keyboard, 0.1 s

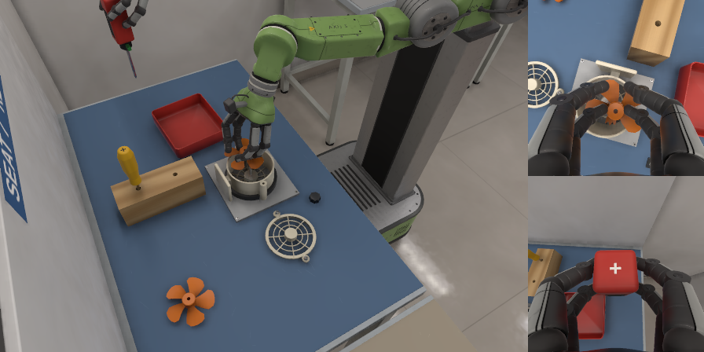R -331 450 813, -59 71 -38, -55 -1 84, 35, tips 18 -26 146, 18 25 146, -18 25 146, -18 -26 146. L -51 639 571, -31 90 -30, -68 1 74, 18, tips 18 17 146, 18 -17 146, -18 -18 147, -18 18 146. Base. Camera 747, 0 79 62, 100 -1 0

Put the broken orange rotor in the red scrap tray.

R> x15 L> a14 w15 e4
